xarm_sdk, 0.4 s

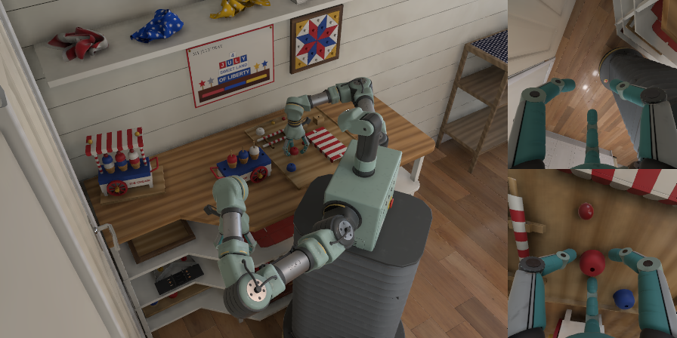R 420 -419 24, 0 0 -100, -63 77 0, 55, tips 0 -36 146, 31 18 146, -31 17 146. L 304 336 278, 0 0 -100, 42 -91 0, 60, tips 0 38 147, 33 -18 146, -33 -19 147. Base. Camera -163 1065 1395, 35 -64 -68, -90 -44 -4
right.set_servo_cartesian([420.4, -419.4, 23.9, 179.9, -0.1, -140.7])
right.set_gripper_position(331)
right.move_thumb(0.0, -35.7, 146.0)
right.move_index(30.9, 17.8, 146.5)
right.move_middle(-31.0, 17.4, 146.2)
left.set_servo_cartesian([303.8, 336.1, 278.4, 179.9, 0.0, 25.1])
left.set_gripper_position(357)
left.move_thumb(0.0, 38.0, 146.8)
left.move_index(32.8, -18.4, 146.2)
left.move_middle(-32.6, -19.0, 146.7)
base.move(0.0, 0.0, 0.0)

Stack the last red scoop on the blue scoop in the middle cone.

right.set_servo_cartesian([420.3, -419.5, 23.8, 179.9, 0.0, -140.7])
right.set_gripper_position(245)
right.move_thumb(0.0, -28.4, 146.6)
right.move_index(21.5, 12.4, 145.7)
right.move_middle(-22.7, 12.6, 145.3)
left.set_servo_cartesian([303.7, 335.9, 278.5, 179.9, 0.0, 25.1])
left.set_gripper_position(358)
left.move_thumb(0.0, 38.3, 146.0)
left.move_index(33.2, -18.5, 146.3)
left.move_middle(-32.8, -18.5, 146.3)
